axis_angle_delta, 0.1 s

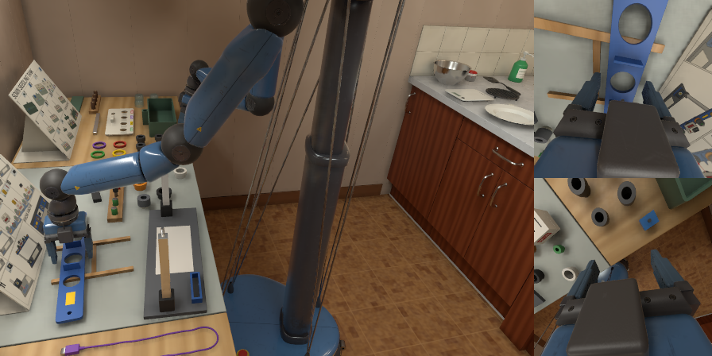R 378 -431 128, 26 3 -97, -16 -98 -8, 94. L 565 262 31, 0 0 -100, 95 33 0, 76. Base. Camera 112 1088 813, -5 -85 -52, -100 1 8

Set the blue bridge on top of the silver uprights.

right position: 0.0 0.0 0.0
left position: 0.0 0.0 -0.8; rotation: -0.05 -1.00 0.00 0.1
base: 0.0 0.0 0.0
